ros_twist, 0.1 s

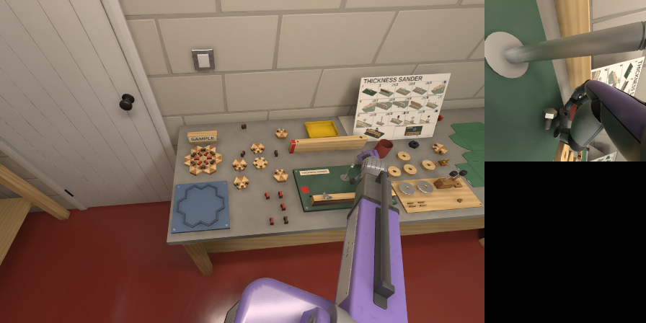R 764 -144 25, 30 -58 -76, 89 46 0, 0, tips 18 32 104, 18 63 105, 7 32 77, -8 29 71, -16 30 61. Base. Camera 26 196 831, 57 20 -80, 33 -94 0

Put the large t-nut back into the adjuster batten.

twist: {linear: {x: 0.002, y: 0.002, z: 0.008}, angular: {x: 0.00, y: 0.00, z: 0.00}}
gripper: {position: 0.000}
thumb: {thumb_x: 0.000, thumb_y: 0.000, thumb_z: 0.000}
index: {index_x: 0.000, index_y: 0.000, index_z: 0.000}
middle: {middle_x: 0.000, middle_y: 0.000, middle_z: 0.000}
ring: {ring_x: 0.000, ring_y: 0.000, ring_z: 0.000}
little: {little_x: 0.000, little_y: 0.000, little_z: 0.000}
cmd_vel: {linear: {x: 0.000, y: 0.000}, angular: {z: 0.00}}
